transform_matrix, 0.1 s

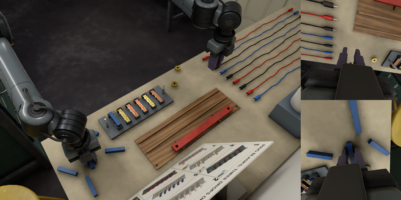R 402 -218 17, 0 0 -100, 1 -100 0, 22. L 309 340 105, 0 0 -100, 15 -99 0, 22. Base. Camera 747 -177 710, -53 28 -80, 47 88 0
right matrix: 1.000 0.007 0.002 0.402 0.006 -1.000 0.004 -0.218 0.002 -0.004 -1.000 0.017; gripper: 0.022
left matrix: 0.989 0.148 0.003 0.309 0.148 -0.989 0.001 0.340 0.003 0.000 -1.000 0.105; gripper: 0.022
base: 0.000 0.000 0.000

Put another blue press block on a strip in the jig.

right matrix: 1.000 0.006 0.003 0.402 0.006 -1.000 0.004 -0.218 0.003 -0.004 -1.000 0.017; gripper: 0.003
